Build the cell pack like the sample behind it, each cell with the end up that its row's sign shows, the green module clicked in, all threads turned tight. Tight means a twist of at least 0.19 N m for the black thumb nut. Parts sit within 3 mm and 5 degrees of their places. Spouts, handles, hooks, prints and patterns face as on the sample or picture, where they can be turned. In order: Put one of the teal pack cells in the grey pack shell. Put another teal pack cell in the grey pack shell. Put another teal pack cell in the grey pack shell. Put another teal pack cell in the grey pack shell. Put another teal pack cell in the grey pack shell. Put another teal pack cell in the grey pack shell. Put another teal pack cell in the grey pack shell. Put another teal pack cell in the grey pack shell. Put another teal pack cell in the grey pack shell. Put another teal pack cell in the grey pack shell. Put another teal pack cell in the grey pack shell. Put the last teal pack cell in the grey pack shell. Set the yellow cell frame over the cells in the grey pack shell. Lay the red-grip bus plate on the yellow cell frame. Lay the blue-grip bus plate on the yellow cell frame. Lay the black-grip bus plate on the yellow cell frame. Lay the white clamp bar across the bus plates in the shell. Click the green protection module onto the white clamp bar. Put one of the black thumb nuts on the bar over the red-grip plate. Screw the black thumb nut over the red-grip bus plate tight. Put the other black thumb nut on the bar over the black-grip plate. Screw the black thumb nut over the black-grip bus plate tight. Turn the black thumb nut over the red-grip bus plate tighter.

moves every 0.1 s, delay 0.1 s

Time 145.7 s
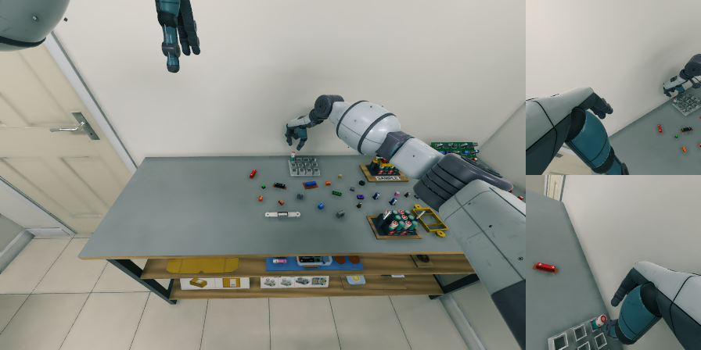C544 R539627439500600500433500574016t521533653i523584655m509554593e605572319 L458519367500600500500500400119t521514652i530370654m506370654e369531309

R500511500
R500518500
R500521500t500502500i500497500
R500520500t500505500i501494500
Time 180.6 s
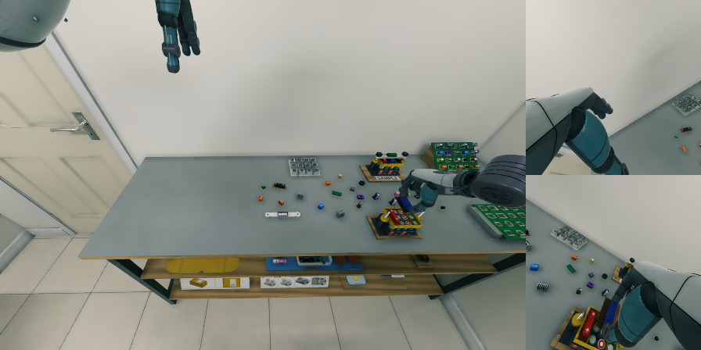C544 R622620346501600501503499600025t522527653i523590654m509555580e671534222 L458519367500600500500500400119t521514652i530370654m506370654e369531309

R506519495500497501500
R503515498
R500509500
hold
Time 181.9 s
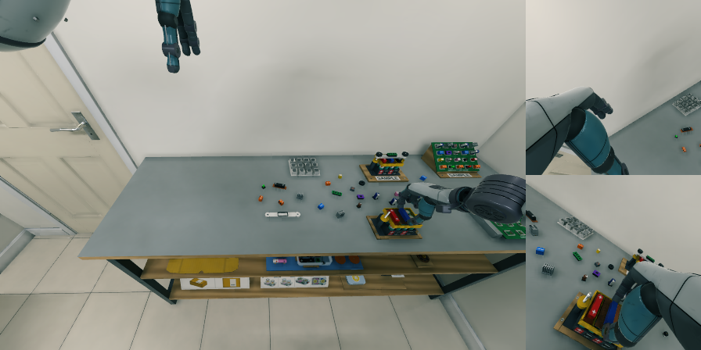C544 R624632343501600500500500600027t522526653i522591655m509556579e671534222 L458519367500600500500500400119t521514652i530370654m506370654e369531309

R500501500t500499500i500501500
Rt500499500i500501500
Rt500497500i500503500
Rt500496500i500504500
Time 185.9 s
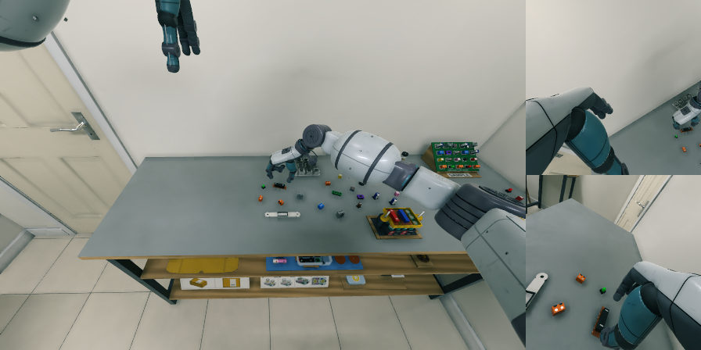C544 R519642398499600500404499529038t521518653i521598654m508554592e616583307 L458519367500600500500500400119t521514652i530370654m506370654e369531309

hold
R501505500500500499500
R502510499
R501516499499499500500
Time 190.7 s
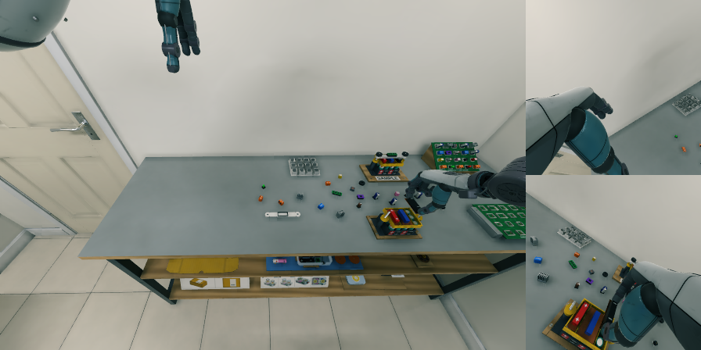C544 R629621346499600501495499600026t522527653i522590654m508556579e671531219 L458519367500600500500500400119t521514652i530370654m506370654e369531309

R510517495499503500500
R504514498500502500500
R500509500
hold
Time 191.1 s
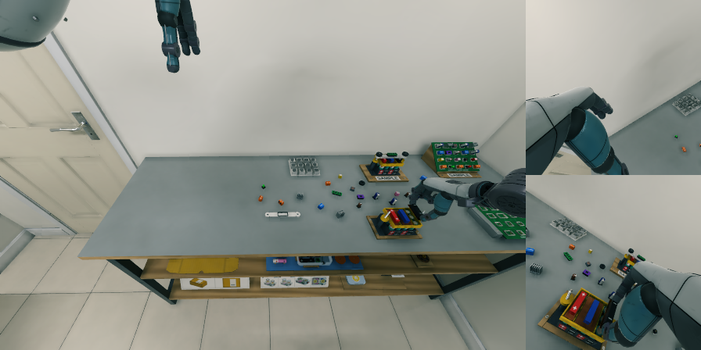C544 R633628344499600501500499600026t522527653i522590654m508556578e671530218 L458519367500600500500500400119t521514652i530370654m506370654e369531309

R500500500
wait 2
R500503499500499500500
R501506498500498500500
R501508498
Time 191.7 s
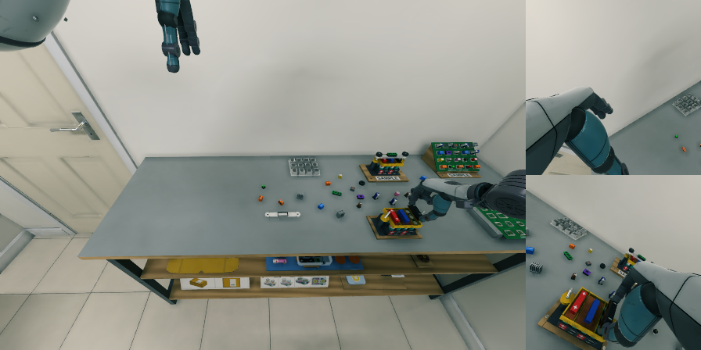C544 R633628344499600501499499600026t522527653i522590654m508556578e671531218 L458519367500600500500500400119t521514652i530370654m506370654e369531309

R501509499499499500500t500508499i501491499
R500509500t500503500i500497500
R500507500t500499500i500501500
hold
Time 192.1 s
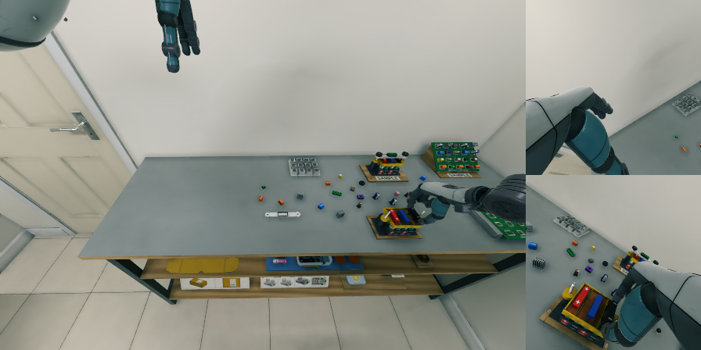C544 R633632343499600500497500600027t522526653i522591655m508556578e671531219 L458519367500600500500500400119t521514652i530370654m506370654e369531309

R500501500t500499500i500501500
Ri500501500
Rt500497500i500503500
Rt501496500i500504500
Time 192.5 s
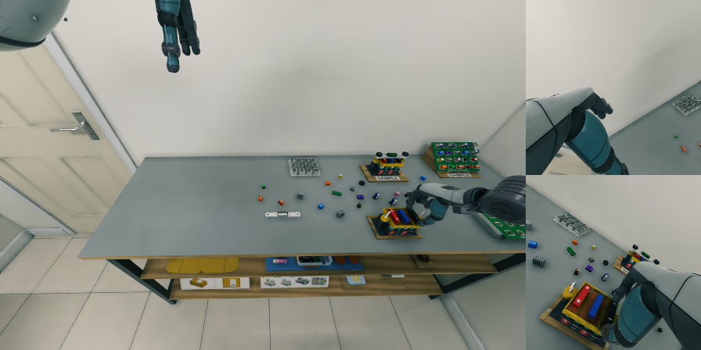C544 R633633343499600500498500600029t522525653i522592655m508556578e671532219 L458519367500600500500500400119t521514652i530370654m506370654e369531309

R500499500t500495500m500499502
R500495500i500501500m500499507
R500491500t499498500
R500488500m500500507e500499496
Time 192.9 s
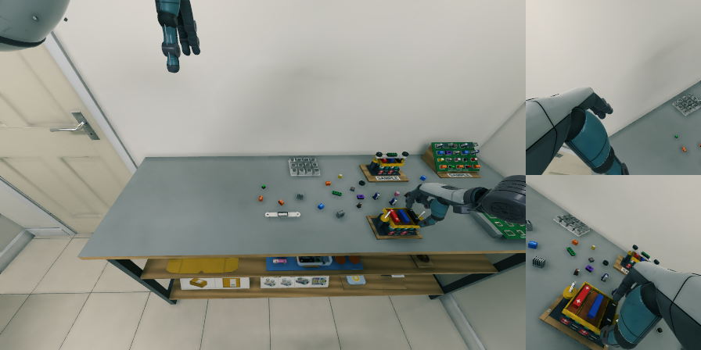C544 R633632343499600500497500600035t522520653i522596655m508555581e671531219 L458519367500600500500500400119t521514652i530370654m506370654e369531309

R500488500m500500507e500500495
R500492500m500499506
Rm500499505
hold
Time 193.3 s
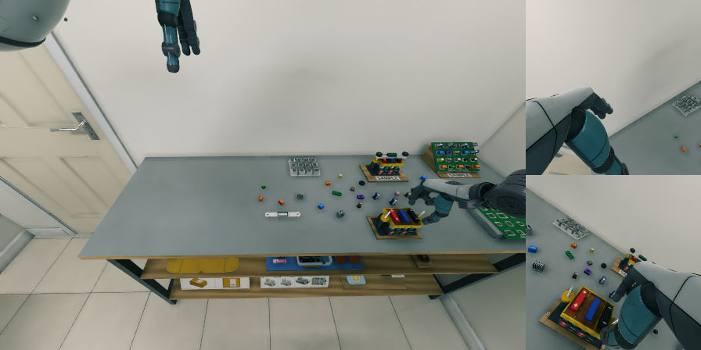C544 R633628343499600500498500600035t522520653i522596655m508555590e671531217 L458519367500600500500500400119t521514652i530370654m506370654e369531309

hold
Ri500501500
Rt500496501i500505501
Rt499486501i499516501
Rt500475500i500525500
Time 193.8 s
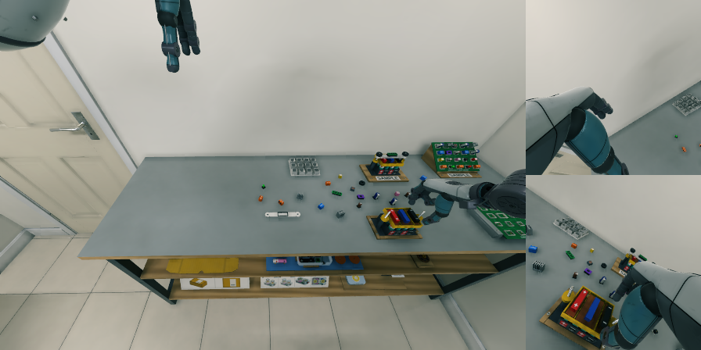C544 R633628343499600500498500600038t521518654i522599655m508554592e671531217 L458519367500600500500500400119t521514652i530370654m506370654e369531309

Rt500472498i500526498
Rt501479497i501519497
Rt500489498
hold
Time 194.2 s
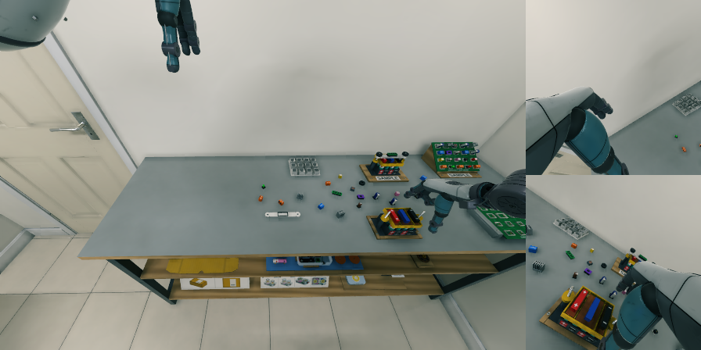C544 R633628343499600500498500600082t521489652i522628653m508554592e671531217 L458519367500600500500500400119t521514652i530370654m506370654e369531309

hold
R498495500t500506501i500498500
R495490501t500510502i499495502
R484489502501499499500t500513501i499492501
R472492503t500512500i500491501
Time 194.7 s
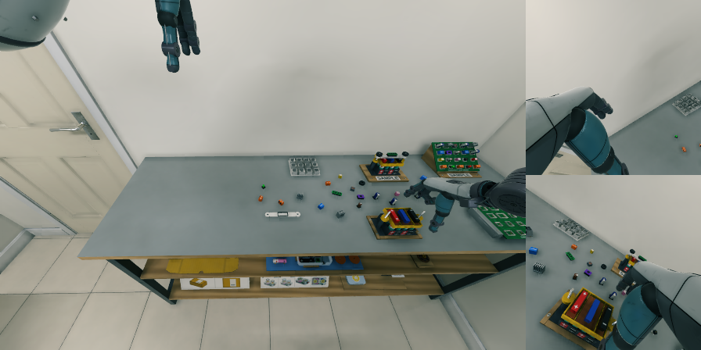C544 R632626343499600500498500600079t521491653i522627653m508554592e671531217 L458519367500600500500500400119t521514652i530370654m506370654e369531309

R460499505500499500500t500511500i500490501
R453505507499498500500t500510500i500490500
R447509507t500509499i500489500
R446509507500498500500t500510494i500489499
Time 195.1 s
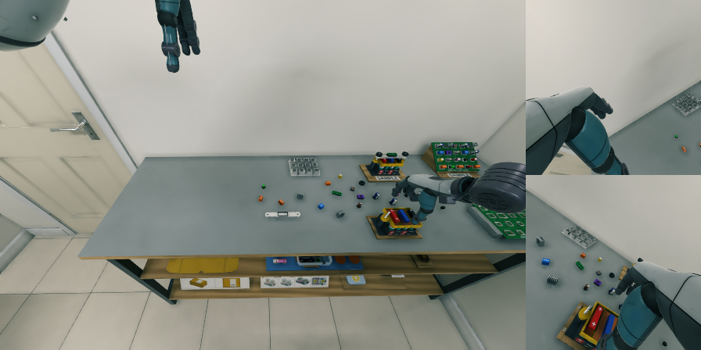C544 R617625345500600500496500600059t521505653i521615655m508554592e671535223 L458519367500600500500500400119t521514652i530370654m506370654e369531309

R446508506t501511487i500489494
R446508506500498500500t502511483i501489488
R446509506500498500500t502506488i503490484e491528537
R446510506500498500500t502506491i503491486
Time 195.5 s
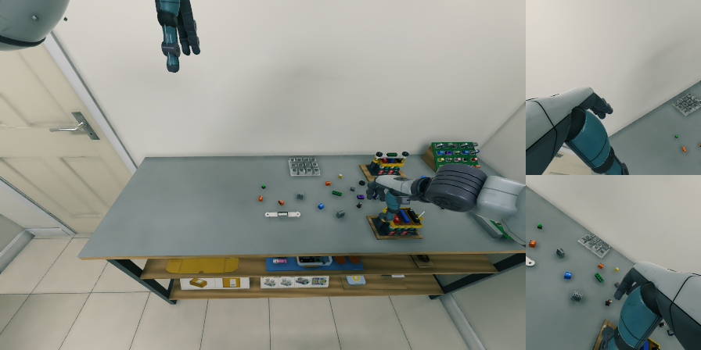C544 R595628348500600500493500600036t523520642i522599649m508554592e669547236 L458519367500600500500500400119t521514652i530370654m506370654e369531309

R446508507501498500500t500507496i502491492
R446509506500498500500t500506497i501495497
R446509507500498500500t500502499
R446509507500498500500i500497500
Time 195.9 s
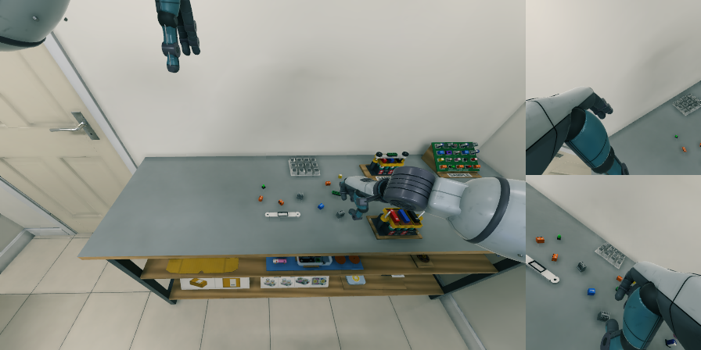C544 R572632351500600500491500600023t524528633i525588635m508554593e664560252 L458519367500600500500500400119t521514652i530370654m506370654e369531309

R446509506500498500500e474530541
R446508506500498500500t500504500e472528540
R446508507501498500500t500502500e468528540
R446509506500498500500t500504499i500497499m500500498
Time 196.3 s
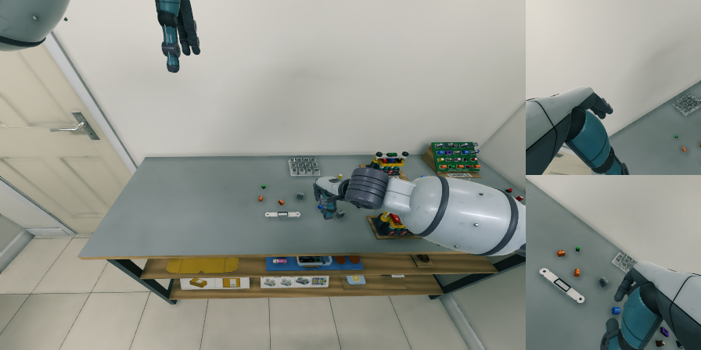C544 R550636354500600500488500599021t524528633i525585635m508554592e653573269 L458519367500600500500500400119t521514652i530370654m506370654e369531309

R447509506500498500500t500501500i500499500m500500501
R449508506i500499500m500500501
R456510505501498499500t500503500i500497499m500500499e466520528
R464512504t500501500i500501500m500501500e472515522
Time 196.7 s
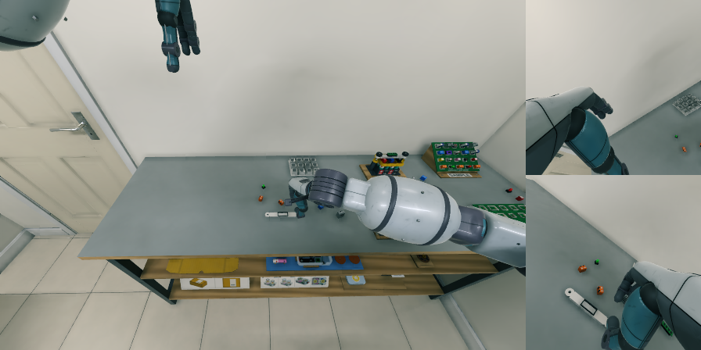C544 R528639357500600500485500599017t524531633i525584635m508554593e638585284 L458519367500600500500500400119t521514652i530370654m506370654e369531309

R478512503
R490512501m500500501
R498507500
hold
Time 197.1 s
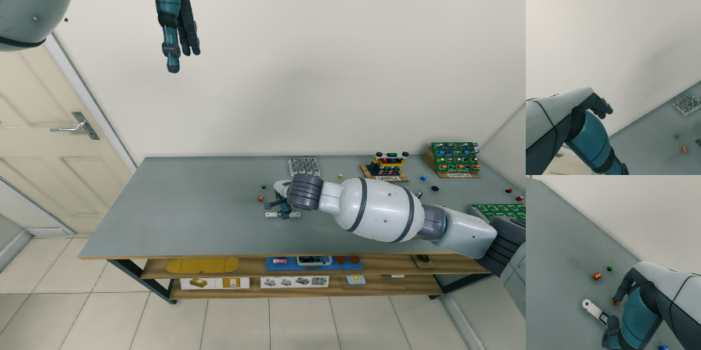C544 R517645358501600500484500599017t524532633i526585635m508555593e630590291 L458519367500600500500500400119t521514652i530370654m506370654e370531309

hold
hold
R500506500
R500513500499499501500
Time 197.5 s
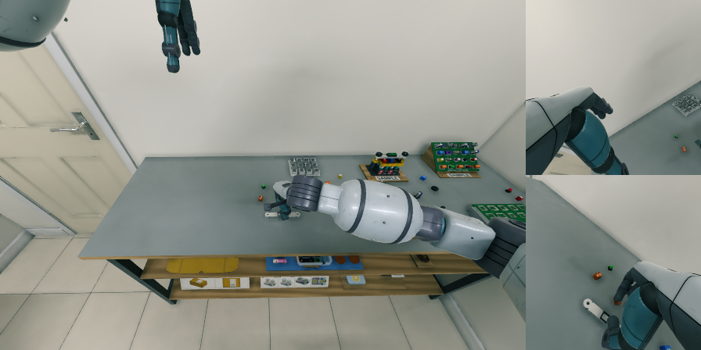C544 R517645358501600501484500599017t524532633i525585635m508554593e630591290 L458519367500600500500500400119t521514652i530370654m506370654e369531309

R500520500
R500522501
R500520500
R499516499
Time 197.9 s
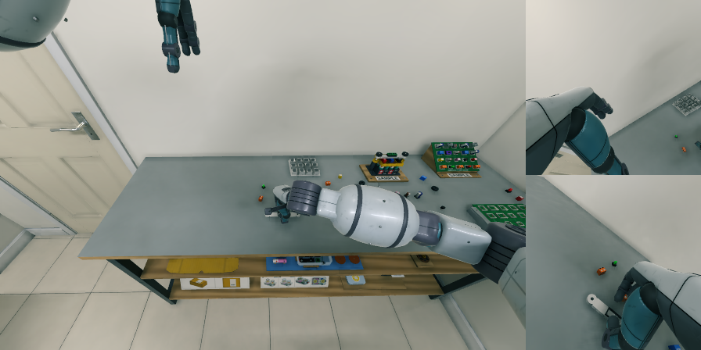C544 R517652358500600500483501599017t524532633i525585635m508554593e629593289 L458519367500600500500500400119t521514652i530370654m506370654e369531309

R500508500
R500503500
hold
hold
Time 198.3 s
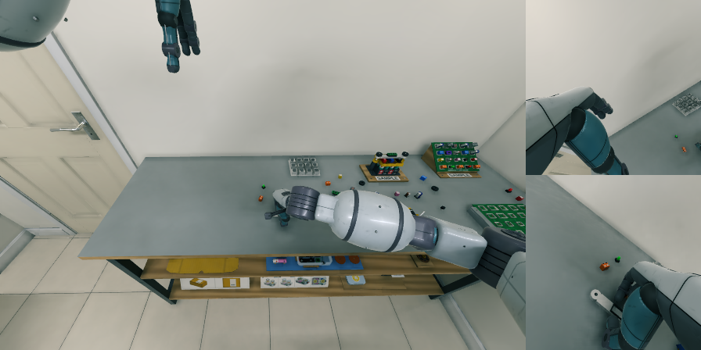C544 R517657358500600500483500599017t524532633i525585635m508554593e629595288 L458519367500600500500500400119t521514652i530370654m506370654e369531309

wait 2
R500501500e501497501
R500502500e501498501
R500502500e501499500
R500503500
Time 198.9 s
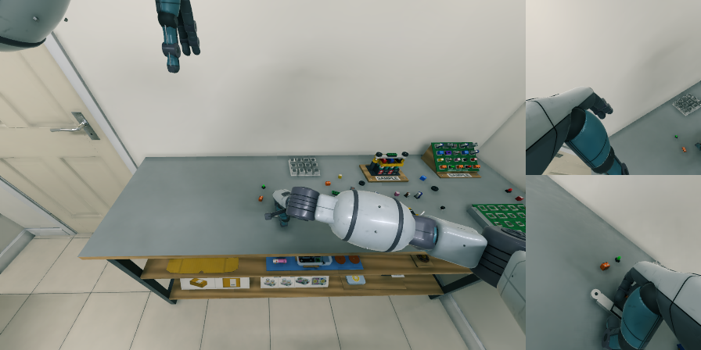C544 R517657358500600500483500599017t524532633i525585635m508554593e629595288 L458519367500600500500500400119t521514652i530370654m506370654e369531309

R500500500
hold
Ri500500501
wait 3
Rt500501500i500498500
Rt500505500i501495500
hold
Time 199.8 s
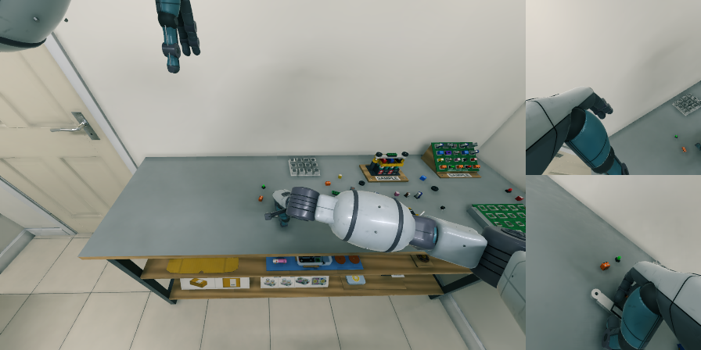C544 R517657358500600500483500599016t524532633i526584635m508554593e629595288 L458519367500600500500500400119t521514652i530370654m506370654e369531309

Ri501495500
Ri500495500
hold
Rt500501500i500496500
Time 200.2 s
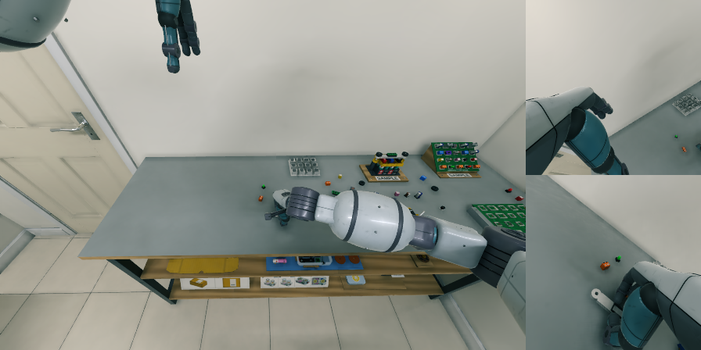C544 R517657358500600500483500599008t524537633i526577635m508554593e629595288 L458519367500600500500500400119t521514652i530370654m506370654e369531309

Rt500502500i501495500
Rt500498500i500500501
R499501500t500500499i500499499m500500499
Rt500503498i500497498m500500496
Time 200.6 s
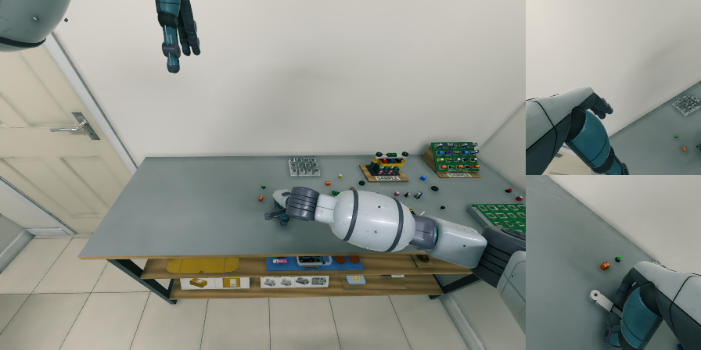C544 R517657358500600500483500599008t524537633i527575636m508554593e629595288 L458519367500600500500500400119t521514652i530370654m506370654e369531309

Rt501506498i501496498
Rm500500496
R500501500t501506498i501495498m500500496
Rm500500496
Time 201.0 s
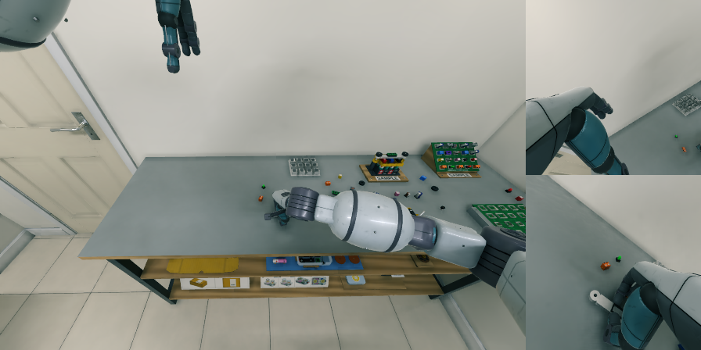C544 R517657358500600500483500599006t525538632i527574635m508554588e629595288 L458519367500600500500500400119t521514652i530370654m506370654e369531309

Rm500500496
Rm500500496
Rm500500496
hold
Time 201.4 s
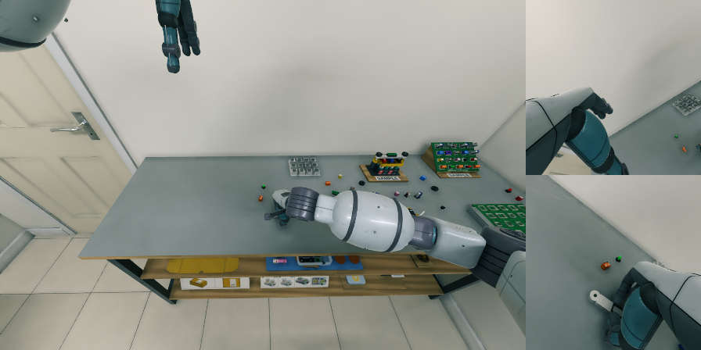C544 R517658358500600500483500599005t524538632i527574634m508555583e629595288 L458519367500600500500500400119t521514652i530370654m506370654e369531309

Rm500501497
hold
hold
R501496500
R501491500
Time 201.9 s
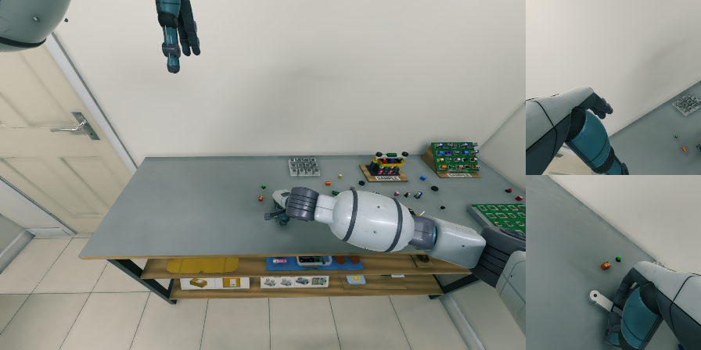C544 R517657358500600500483500599006t524538632i527574634m509556579e629595288 L458519367500600500500500400119t521514652i530370654m506370654e369531309

R500486501
R499484500
R500483500
R500483500
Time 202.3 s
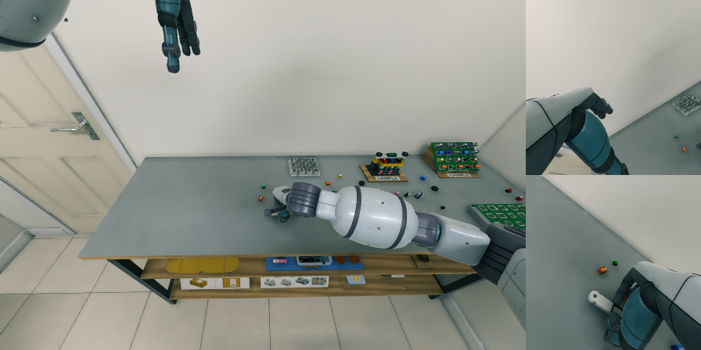C544 R517652358500600500483500599006t525538632i527574634m509556579e629594289 L458519367500600500500500400119t521514652i530370654m506370654e369531309

R500483500
R500483500e503491504
R501483500e503490504
R501483500e503491504
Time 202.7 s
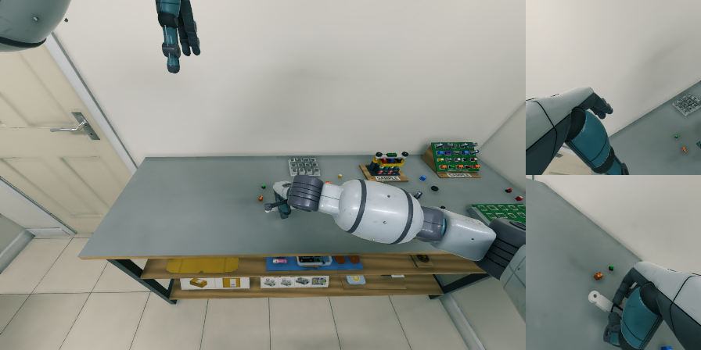C544 R517645358500600500483500599006t525538632i527574634m509556579e630591290 L458519367500600500500500400119t521514652i530370654m506370654e369531309

R502484500
R504484500
R506484500
R507486499
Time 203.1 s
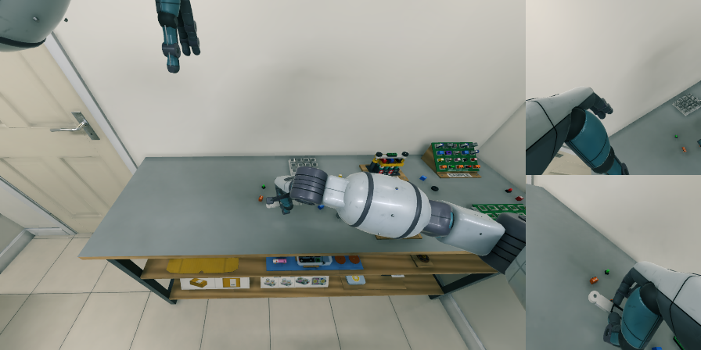C544 R518638358500600500483500599006t525538632i527574634m509556579e631588291 L458519367500600500500500400119t521514652i530370654m506370654e369531309

R509487498
R511488498
R513489499
R515491499
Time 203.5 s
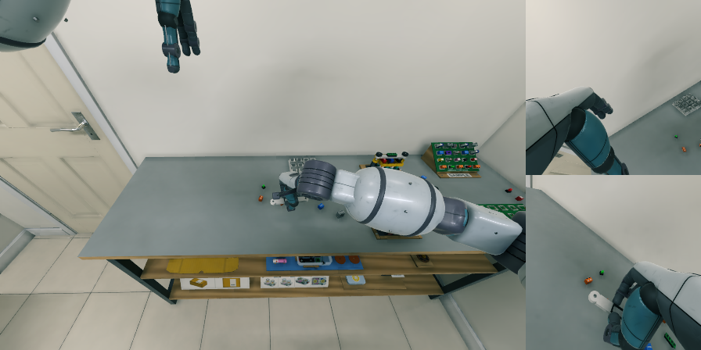C544 R522632358500600500483500599006t525538632i527574634m509556579e634584289 L458519367500600500500500400119t521514652i530370654m506370654e369531309

R521491498500501500500
R529491496e523483482
R540493495500501501500e531478472
R551494494500501501500e536475462
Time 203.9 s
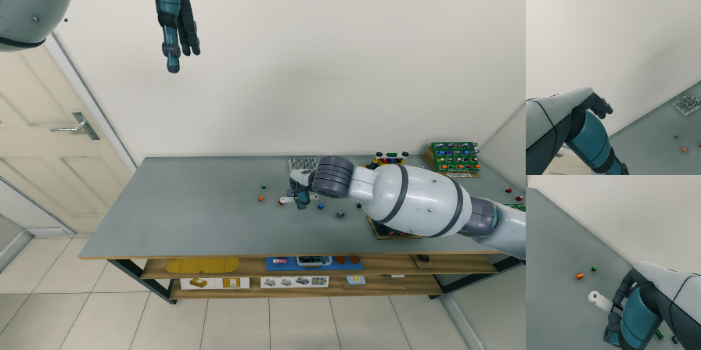C544 R532629356500600500484500599006t525538632i527574634m509556579e641580284 L458519367500600500500500400119t521514652i530370654m506370654e369531309

R557497492499501500500e537473456
R559497493500502500500e534471454
R558498493e531469453
R558499493e528469453
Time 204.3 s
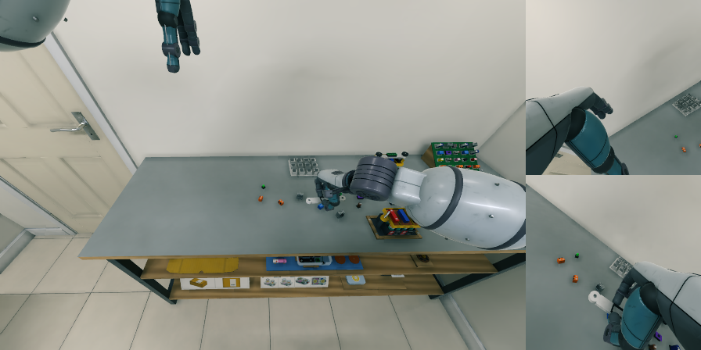C544 R555627354499600500486500599006t525538632i527574634m509556579e656569267 L458519367500600500500500400119t521514652i530370654m506370654e369531309

R558498493499501500500e524468454
R558498493499502500500e521468455
R558497493500502501500e517466456
R558500492500502500500
